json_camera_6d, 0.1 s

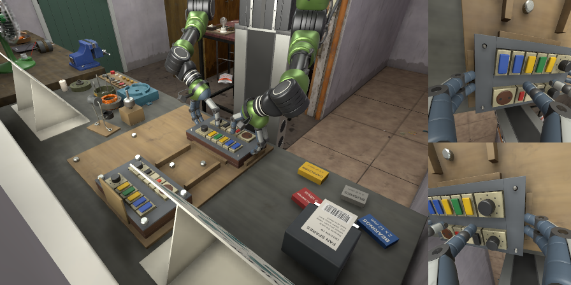R -22 -75 944, 25 88 40, -67 -14 73, 80, tips 0 -49 145, 12 48 147, -12 48 147. L 97 -9 845, -18 64 74, -70 -62 36, 81, tips 0 49 146, 12 -48 147, -12 -48 146. Base. Camera 558, -3 -81 -59
{"right": {"position": [-0.022, -0.075, 0.944], "rotation": [-0.696, 0.453, -0.557, -0.672, -0.139, 0.727], "gripper": 0.080, "thumb": [0.000, -0.049, 0.145], "index": [0.012, 0.048, 0.147], "middle": [-0.012, 0.048, 0.147]}, "left": {"position": [0.097, -0.009, 0.845], "rotation": [-0.691, 0.452, -0.564, -0.698, -0.617, 0.362], "gripper": 0.081, "thumb": [0.000, 0.049, 0.146], "index": [0.012, -0.048, 0.147], "middle": [-0.012, -0.048, 0.146]}, "base": [0.000, 0.000, 0.000]}

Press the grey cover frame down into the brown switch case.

{"right": {"position": [-0.027, -0.078, 0.946], "rotation": [-0.697, 0.452, -0.557, -0.670, -0.132, 0.731], "gripper": 0.073, "thumb": [0.000, -0.049, 0.145], "index": [0.012, 0.041, 0.147], "middle": [-0.012, 0.041, 0.147]}, "left": {"position": [0.102, -0.007, 0.842], "rotation": [-0.692, 0.452, -0.563, -0.696, -0.623, 0.357], "gripper": 0.073, "thumb": [0.000, 0.050, 0.146], "index": [0.012, -0.042, 0.147], "middle": [-0.012, -0.041, 0.146]}, "base": [0.000, 0.000, 0.000]}
